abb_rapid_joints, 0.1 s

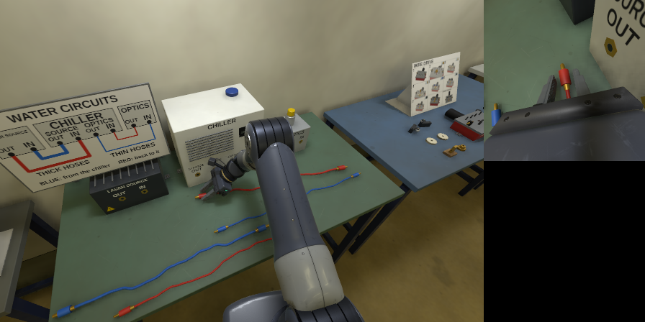R joints -7 72 66 -121 -61 -131, 574 235 23, -10 74 -66, 99 14 1, 35. Torso joints 595. Base. Camera 22 145 772, 69 -8 -72, -11 -99 0
MoveAbsJ [-7.2,72.1,65.7,-120.8,-61.0,-130.6], vmax, fine, tool0;
g_MoveTo 34.6;
Set_torso [595.0];
Set_base [0.0,0.0,0.0];

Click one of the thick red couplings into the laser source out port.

MoveAbsJ [-7.1,72.8,65.5,-120.3,-60.8,-131.2], vmax, fine, tool0;
Set_base [0.0,-0.1,0.0];
